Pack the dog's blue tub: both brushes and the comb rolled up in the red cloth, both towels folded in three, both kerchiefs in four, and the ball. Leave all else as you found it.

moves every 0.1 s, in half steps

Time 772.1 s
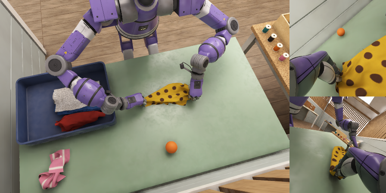C569 R498752342529595510589469535000t511545625i521548625m501550627r488547622e406692365 L568752350500600500501500600000t513461625i520449626m503450625r487453622e618709431

L495462511500510500500
L495462513500512500500
L493462514500514500500
L491466516500516500500
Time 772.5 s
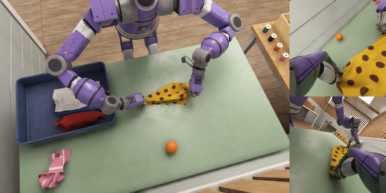C569 R498752342529595510589469535000t511545625i521548625m501550627r488547622e406692365 L567744352500600500509500600000t513461625i520449626m503450625r487453622e621705432

L488466518500518500500e516470502
L489466519500520500500
L489470519501520502500
L493482512501514502500
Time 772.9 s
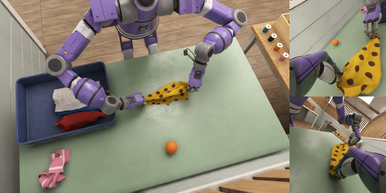C569 R498752342529595510588469535000t511545625i521548625m501550627r488547622e406693365 L564737357500600500524500597000t513461625i520449626m503450625r487453622e624699433

L497494502
hold
L500500500
hold
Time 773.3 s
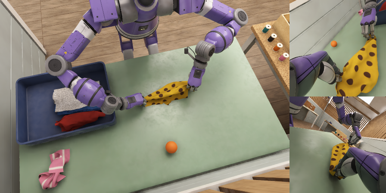C569 R498752342529595510589469535000t511545625i521548625m501550627r488547622e406692365 L564736357500600500526500597000t513461625i520449626m503450625r487453622e624698433

hold
hold
hold
hold
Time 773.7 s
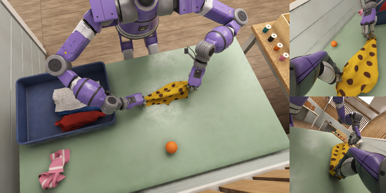C569 R498752342529595510589469535000t511545625i521548625m501550627r488547622e406692365 L564736357500600500526500597000t513461625i520449626m503450625r487453622e624698433

hold
R503486501503512501500e492488503 L499492498500498500500
R504474499506522501500e485476506 L496486498500496500500
R504468499506524501500 L496482498500496500500
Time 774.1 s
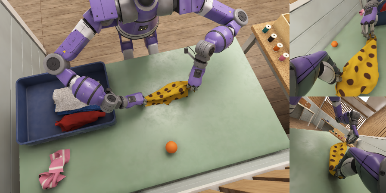C569 R499750342530595509591469527000t511545625i521548625m501550627r488547622e405690365 L564734357500600500525500597000t513461625i520449626m503450625r487453622e624698432

R504466499506524501500 L499480498502496499500
R506466501508526502500 L498480497500496500500
R506468501508524502500 L496480498500496500500
R504466499506524501500 L496478498500494500500
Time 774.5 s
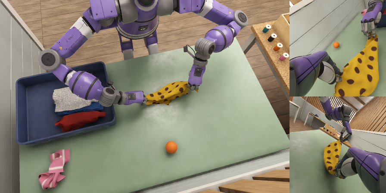C569 R500742342530595508595470508000t511545625i521548625m502550627r488547622e401685368 L563730356500600500521500598000t513461625i520449626m503450625r487453622e624698429

R504466499506524501500 L498478497
R503466501508524502500 L499478498500496500500
R504466499508524502500 L499476498500494500500
R503464498506526501500 L498476497500494500500
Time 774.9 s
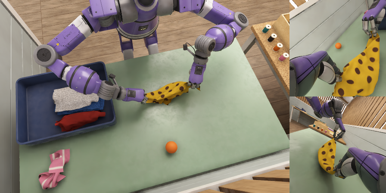C569 R501735341530595507595471489000t511545625i521548625m502550627r488547622e398681369 L563725356500600500517500598000t513461625i520449626m503450625r487453622e623698426

R502464499506524501500 L499476496500496500500
R502464499508524502500 L501474497502496499500
R502464496508526502500 L501472497502494499500
R502466496508526502500 L499472496500494500500
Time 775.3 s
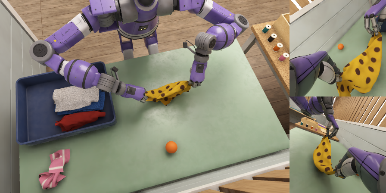C569 R501727341530595506591473470000t511545625i521549625m502550627r488547622e396677371 L563719355500600500514500599000t513461625i520449626m503450625r487453622e623697422

R501466497508524502500 L498472497500494500500
R501464497508524502500 L499470496500494500500
R503466498508524502500e499482498 L499470496500496500500
R503466498508524502500 L501470497500496500500
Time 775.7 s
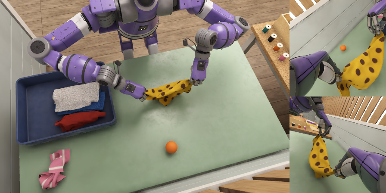C569 R502720340530595507585477452000t511545625i521549625m502550627r488547622e396673371 L562713354500600500510500600000t513461625i520449626m503450625r487453622e622696418

R502464496507524503500 L501468497500494500500
R502466496507524503500 L499468496500494500500
R502464496508526502500 L499468496500494500500
R501464497508526502500 L502468496500494500500
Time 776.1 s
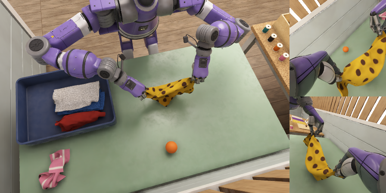C569 R502712339530595506574481436000t512545625i521549625m502550627r488547622e396671370 L562706354500600500505500600000t513461625i520449626m503450625r487453622e621693412

R501462497508524502500 L502468496500494500500
R501462497508522502500 L501468497e500470483
R501460497508522502500 L499466496500496500500e507458488
R502460499507522500500 L501466497500494500500e509458492
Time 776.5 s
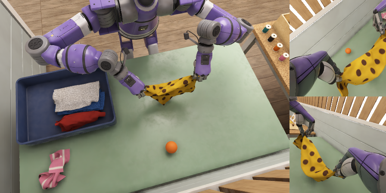C569 R502703339530595507562486423000t512545625i521549625m502550627r488547622e398668368 L563699353500600500502500600000t513461625i520449626m503450625r487453622e621687409

R502460499507522500500 L502468499499494503500e508460497
R501460497508522502500 L502468499499494506500e506472498
R501460497508522502500 L503468498499494506500
R501462497507522500500 L503470498500496507500
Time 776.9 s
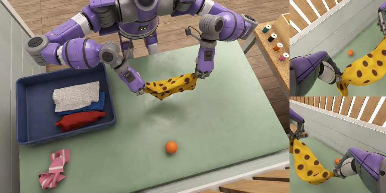C569 R502695338531595507548491413000t512545625i521549625m502550627r488547622e401664365 L563692352497600499497501600000t513461625i520449626m503450625r487453622e622681408

R499462498507520500500 L502468499498496508500e505478504
R499460498507520500500 L502468499498494508500e507468507
R499460498507520500500 L503468498498494508500e506474506
R499460498507520500500 L503470498497496509500
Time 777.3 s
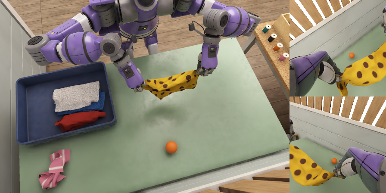C569 R502687338532594508536495407000t512545625i521549625m502550627r488547622e404659363 L563686352492600498494501600000t513461625i520449626m503450625r487453622e623676408

R501462497507518500500 L504472499497496509500
R499478498 L503484501
R500492500500504500500 L500494500
hold
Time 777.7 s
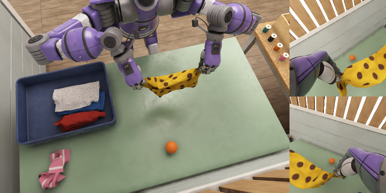C569 R502681338533594507526499403000t512545625i521549625m502549627r488547622e406656361 L564681352487599497491502600000t513461625i520449626m503450625r487453622e623675409

R500500500500500500500
hold
hold
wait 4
R508516504 L508516504
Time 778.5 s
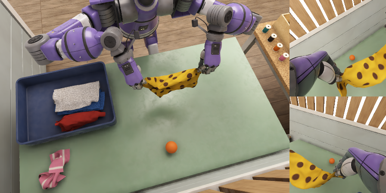C569 R502681338533594507526498403000t512545625i521549625m502549627r488547622e406656361 L564681352487599497491502600000t513461625i520449626m503450625r487453622e623675409

R515530512498498501500 L518532509501500497500
R519536514 L522538512
R518536512499498503500 L521538510501500497500
R518536509499496503500e515502487 L521538510501500497500
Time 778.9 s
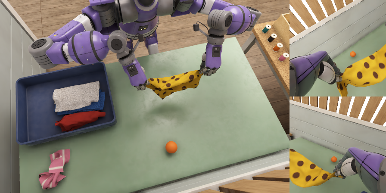C569 R506689340532595507528498404000t512545625i521549625m502549627r488547622e408658359 L568690354489599497492502600000t513461625i520449626m503450625r487453622e626678417

R519534507498496501500 L518538509501500497500
R518536505498498501500 L520538508502500496500
R518538505498496501500 L520540508502500496500
R518534502498496501500 L520538508501498497500
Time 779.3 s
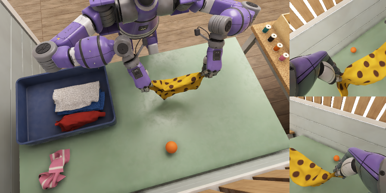C569 R510697341530595507531497405000t512545625i521549625m502550627r488547622e412661356 L573698356492600498491501600000t513461625i520449626m503450625r487453622e628679426

R519534499499496503500 L520538508501498497500
R520534491498494504500 L521540505501500497500
R522532485 L519538504501500494500
R521530481498494501500 L518536505501498494500
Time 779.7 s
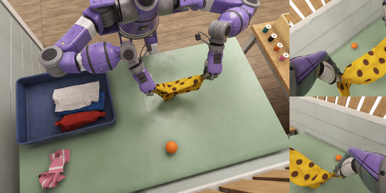C569 R514704339528596507534497406000t512545625i521549625m502550627r488547622e416664352 L577706357495600499491501600000t513461625i520449626m503450625r487453622e629679433

R520530477498492501500 L519538507
R521530474499494503500 L518536505501498497500
R523528473499494503500 L515532504501498494500
R521528471499494503500 L515532504
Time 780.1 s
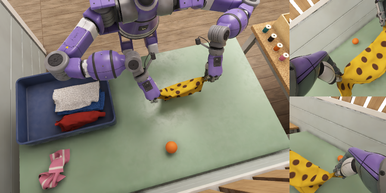C569 R519711333526596509540498408000t512545625i521549625m502550627r488547622e420668350 L581714358498600499489500599000t513461625i520449626m503450625r487453622e630679438

R520526469498494501500e518506490 L515532504501498497500
R521526471498494501500 L515530504501496497500
R523526473498494501500 L515530504
R521526471499494503500 L515530504501498497500
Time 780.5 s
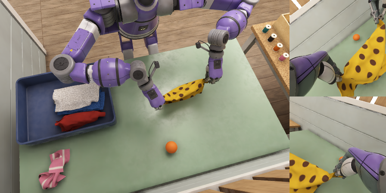C569 R524717327524597509544498410000t512545624i521549625m502550627r488547622e424670348 L584721359500600500487500599000t513461625i520449626m503450625r487453622e630678442

R523526473499494503500 L515530504
R524528474499494503500 L516530502500496500500
R523530477498494504500 L516530502
R524528479498494504500 L516530499500498500500
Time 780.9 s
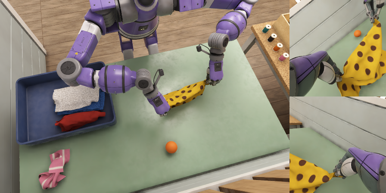C569 R529723321521597510549498413000t512546624i521549625m502550627r488547622e430673345 L588728360500600500485500599000t513461625i520449626m503450625r487453622e630677445

R526528478498496504500 L517530496500496500500
R526530478499496503500 L516528492
R527530479499494503500 L515528487500496500500
R527528479499494506500e535502491 L518528483
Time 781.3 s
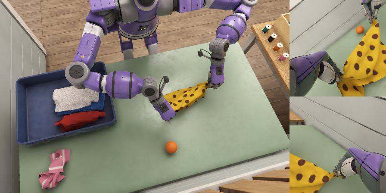C569 R535729317518598511552500415000t512546624i521549625m502550627r488547622e437676343 L591734357500600500483500598000t513461625i520449626m503450625r487453622e630679445

R527528479499494506500 L518528483500496500500
R527528479499494506500 L518526480499496498500
R527528479499494506500 L518524480499496498500
R527528479496496505500 L518524480500494500500
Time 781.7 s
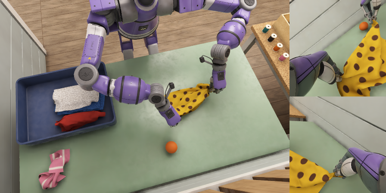C569 R540736312513599511556502417000t512546624i521549625m502550627r488547622e445677341 L596740353501600500480500598000t513461625i520449626m503450625r487453622e629683442

R527530479496496505500 L519526482500494500500
R527530479496496505500 L519526482500496500500
R527530479496496505500 L519524482500496500500
R527530482494496506500 L518522483498494501500
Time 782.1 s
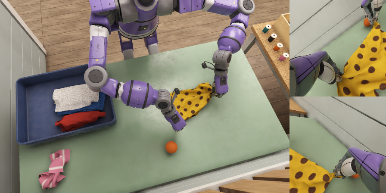C569 R546742307508599509558502419000t512546624i521549625m502550627r488547622e454680341 L600745349500600500476500597000t513461625i520449626m503450625r487453622e628686440

R527530482493496507500 L519524482497494499500
R525528480493496507500 L519522482499494498500e498510487
R527530479493496507500e546506503 L521522481500494500500
R528532481490496507500 L523520480500492500500
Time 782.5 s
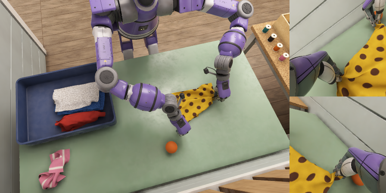C569 R552749303503600504561501421000t511546624i521549625m502550627r488547622e464683341 L604750345500600500471500596000t513461625i520449626m503450625r487453622e628689437

R525526483490498507500 L519520482500492500500
R513518491 L510514491
R505504497
R500500500497500499500
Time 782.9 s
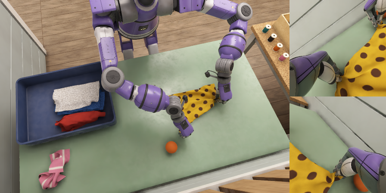C569 R554752301500600500561500421000t511546624i521549625m502550627r488547622e469684342 L606753343500600500469500595000t513461625i520449626m503450625r487453622e627691436

hold
hold
hold
R502490499 L502494499
R502478496 L502490499
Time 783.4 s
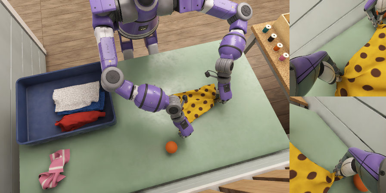C569 R554751301500600500561500421000t511546624i521549625m502550627r488547622e469684342 L606752343500600500469500595000t513461625i520449626m503450625r487453622e627691436

R503474493 L502490499
R501476494 L503492501
R503478493501498502500 L504490499
R504476492 L503490498
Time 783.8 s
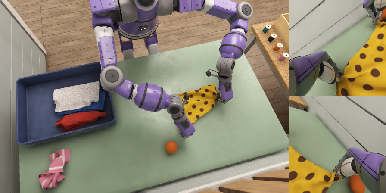C569 R555746299500600500562500421000t511546624i521549625m502550627r488547622e469681342 L607750343500600500469500595000t513461625i520449626m503450625r487453622e627690436

R505476489500500500500 L503492498
R504478488 L503492498
R504480488 L503492498
R504480488 L505492497
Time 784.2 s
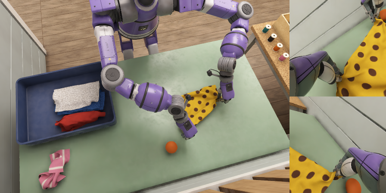C569 R556741297500600500562500421000t511546624i521549625m502550627r488547622e471679342 L607748343500600500469500595000t513461625i520449626m503450625r487453622e627689436

R504480485 L505492497
R506482484 L505492497
R507484481497502499500 L507492496
R508486483 L506494494
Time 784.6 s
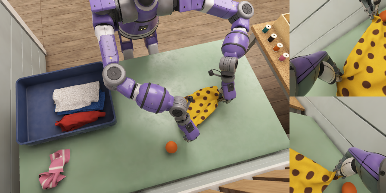C569 R557737293500600499561499421000t511546624i521549625m502550627r488547622e473678342 L609746342500600500469500595000t513461625i520449626m503450625r487453622e628689436

R507488481494502499500e513488501 L504496492
R505488479494504499500 L504496492
R507490478494504499500 L504496492
R507490478492504498500 L506496491
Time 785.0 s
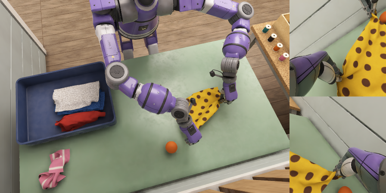C569 R558734289501600496559496420000t511546624i521549625m502550627r488547622e476676342 L610746340500600500469500595000t513461625i520449626m503450625r487453622e627689434

R507492478492504498500 L505496489
R508494480494504499500 L503498491
R505498487
R499500496497500499500
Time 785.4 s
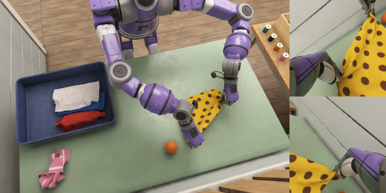C569 R560733285502600492557493418000t512546624i521549625m502550627r488547622e479676343 L611745338500600500469500595000t513461625i520449626m503450625r487453622e627690433

hold
hold
hold
R497482509501502497500 L499494503
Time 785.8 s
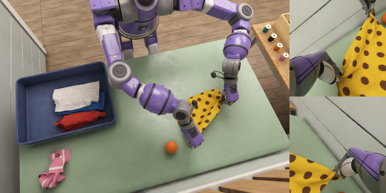C569 R560733285502600491558492419000t512546624i521549625m502550627r488547622e478676343 L610745338500600500469500595000t513461625i520449626m503450625r487453622e627690433

R491464523501502494500 L498488504500502500500
R487458528503502493500 L495484503
R487462528504502495500 L493484504500502500500
R489462527504504495500e469474494 L494484506
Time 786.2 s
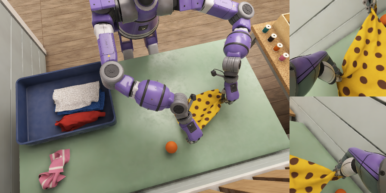C569 R558725290506600492556490418000t512546624i521549625m502550627r488547622e470672341 L609742339500600500470500595000t513461625i520449626m503450625r487453622e627688434

R490460528504504495500 L496486505500502500500
R489462529504504495500 L496486505
R489462529504504495500 L494484506500502500500
R490464531503504493500 L493484507
